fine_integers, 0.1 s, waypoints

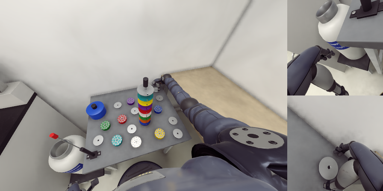R 709 -388 475, 2 0 -100, 100 0 2, 80, tips 15 -1 124, 24 94 126, 6 94 125, -10 40 66, -21 39 60. L 202 299 390, 0 0 -100, -77 -64 0, 96, tips 15 12 123, 21 -106 124, 4 -106 125, -13 -107 122, -28 -104 102. Base. Head -21 49. Camera 123 -28 1135, 61 -24 -75, -36 -93 0
70898,-38842,47525,22111,22135,215,7951,1499,-61,12413,2352,9393,12572,603,9388,12532,-993,4049,6615,-2129,3916,5965,20160,29888,38962,-28442,13298,-51,9600,1503,1198,12309,2111,-10567,12423,400,-10621,12530,-1256,-10690,12154,-2816,-10437,10222,0,0,0,-3677,8533

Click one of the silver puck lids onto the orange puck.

70873,-38816,46754,22174,22054,232,7966,1515,-40,12428,2368,9389,12560,605,9405,12533,-1002,4085,6620,-2061,3913,5964,20172,29895,38961,-28445,13298,-51,9600,1503,1198,12309,2112,-10566,12424,400,-10619,12530,-1257,-10691,12154,-2817,-10436,10223,0,0,0,-3627,8539
